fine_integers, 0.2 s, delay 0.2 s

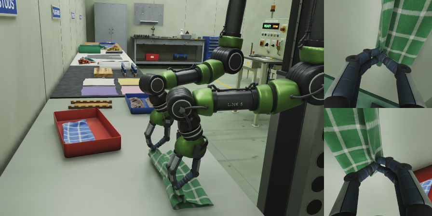R 415 -111 880, 24 2 -97, 97 8 24, 0, tips 0 -7 144, 12 5 145, -12 3 146. L 399 157 886, 27 1 -96, -96 -5 -27, 0, tips 0 7 146, 12 -5 146, -12 -4 147. Base. Camera 618 836 1316, -22 -93 -29, -97 22 4
41468,-11126,87966,20060,21786,2670,0,0,-679,14447,1152,535,14482,-1152,295,14584,39852,15733,88554,-21303,20158,-2782,0,0,672,14579,1151,-482,14613,-1152,-449,14661,0,0,0

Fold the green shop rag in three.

38505,-11467,87496,20419,21701,2369,0,0,1356,13333,1152,-734,13863,-1152,-1235,13779,36393,15726,87824,-21444,20321,-2369,53,0,-1703,13212,1151,1185,13746,-1152,1290,13748,2,-7,1
